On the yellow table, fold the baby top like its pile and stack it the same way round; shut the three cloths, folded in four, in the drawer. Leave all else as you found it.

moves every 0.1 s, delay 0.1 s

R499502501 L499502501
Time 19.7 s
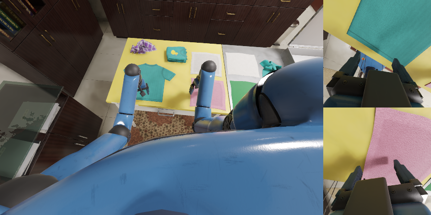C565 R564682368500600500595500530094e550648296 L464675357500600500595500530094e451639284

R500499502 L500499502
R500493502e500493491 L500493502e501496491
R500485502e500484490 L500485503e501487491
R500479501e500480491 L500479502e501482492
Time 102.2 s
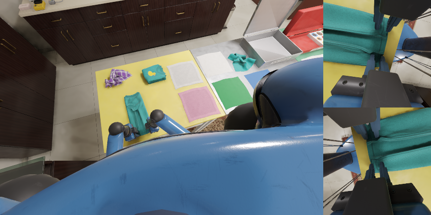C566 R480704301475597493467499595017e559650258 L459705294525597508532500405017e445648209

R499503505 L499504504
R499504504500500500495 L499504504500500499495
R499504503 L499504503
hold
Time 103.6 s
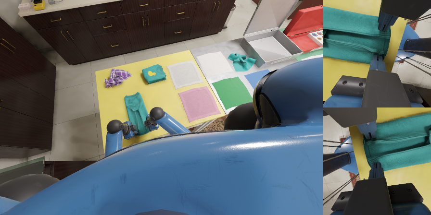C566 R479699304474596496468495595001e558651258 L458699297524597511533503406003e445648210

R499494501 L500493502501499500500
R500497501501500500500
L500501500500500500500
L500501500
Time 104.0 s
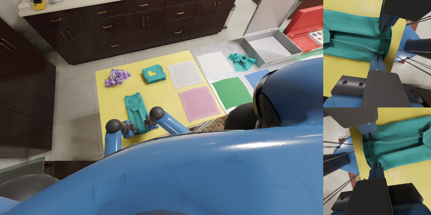C566 R479696304473596498468493595001e558650258 L458696297523596512533504406003e445648210

hold
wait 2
R499498502501500500500 L499497502501500500500
R498493504 L498492504502500501500
R497487507502500501500 L497488507503500501500
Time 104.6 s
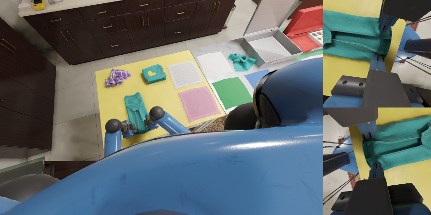C566 R479695305473596499468493595001e558651258 L457695298523596513533505406003e445649210

R496484510504500501500 L496485510503500501500
R495484512504501501500 L496483512504499501500
R495484513504501501500 L496484513504499501500
R495485514504500501500 L495485514504500501500
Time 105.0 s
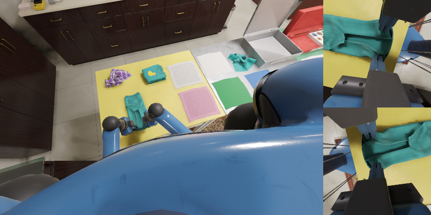C566 R477688310472596503469488594001e556651260 L456687302521596519534511407003e445649213

R494486516503500501500 L494486516503500501500
R494486517503501501500 L494486517503499501500
R493487519503501501500 L493487518503499501500
R493490520503500501500 L493489520503500501500
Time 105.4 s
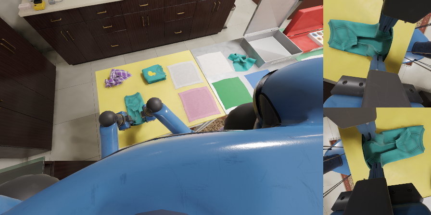C566 R475681317470595508470482594001e551651263 L453681309520595523534516407003e446650219

R493492520503500501500 L493492520503500501500
R493494520 L493494520
R492495521502501500500 L493496521
R492497521 L492497522501500500500
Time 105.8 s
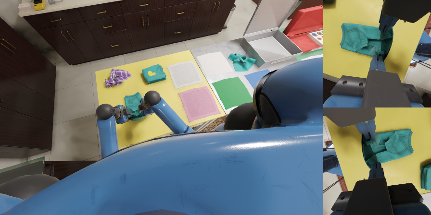C566 R472677326470595512470479593001e545651268 L450677318519595527534519408003e445651227

R492498522 L492498522
R492499522 L492499522
R492499522 L492499522
R493500522499500500500 L493499521
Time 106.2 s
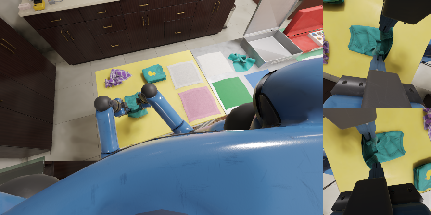C566 R468676335470595512471478593001e539651274 L447675328519594527534519408003e444651237

R492501521 L493501521499500500500
R492503521497499499500 L492503521497500499500
R493505521495499499500 L492505521495500499500
R493508521494499499500 L493509521494500499500
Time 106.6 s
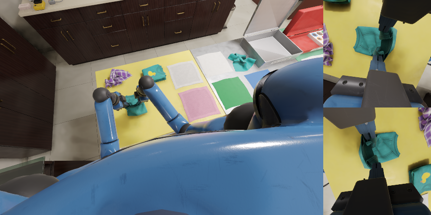C566 R465676345471595508470483594001e533649283 L443676337520595524534516407003e443650248

R493511520494499498500 L493512521494501498500
R493513519495499498500 L493513520494501498500
R493514519495500498500 L493513519494501498500
R493514518494500498500 L494514517494501498500
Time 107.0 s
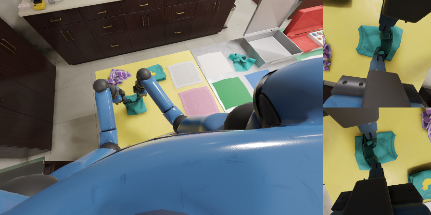C566 R462681354473596499468492594001e527645292 L440681346523596514533506406003e440647261

R494514517493499498500 L494514517494501498500
R494515517493499498500 L494515517493501498500
R494516516492499498500 L494516516492501498500
R495517515492499497500 L494517515491501498500
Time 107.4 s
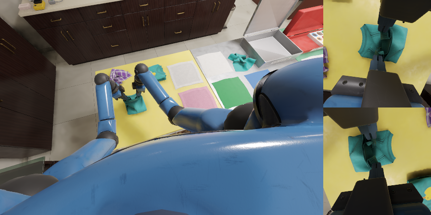C566 R459687361476596488467504594001e521639303 L438687354526596503532495405003e438642273

R495518515492499497500 L495518515491501498500
R495519514492499498500 L495518514492501498500
R496518512492499498500 L495518512493501498500
R497515509494499498500 L497515509494501498500
